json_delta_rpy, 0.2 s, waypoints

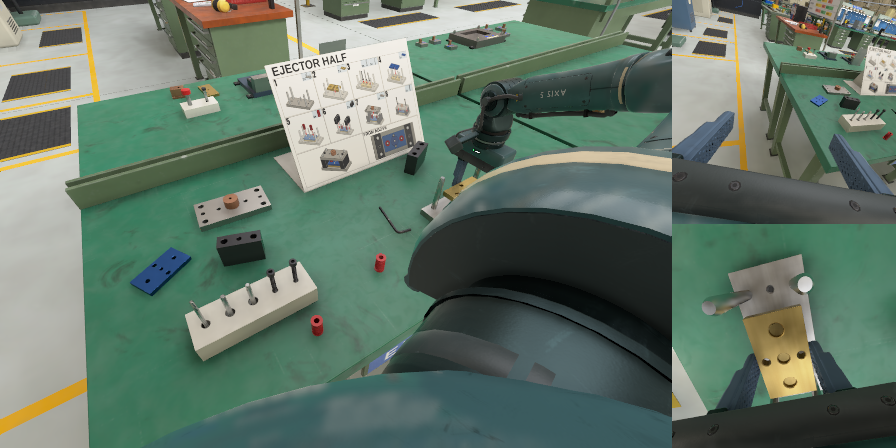R 252 -663 61, 0 -1 -100, 98 -20 0, 56. L 278 390 265, 79 -53 -32, -56 -83 0, 110. Base. Head -46 45. Camera 86 -59 497, 49 -50 -71, -72 -70 0

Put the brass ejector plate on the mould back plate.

{"right": {"position": {"x": 0.0, "y": 0.0, "z": -10.0}, "rotation": {"roll": -0.2, "pitch": -0.1, "yaw": -0.1}, "grip": 0.36}, "left": {"position": {"x": -0.1, "y": 0.4, "z": -0.2}}, "base": {"forward": 0.3, "left": 0.3, "turn_left": 0.0}}
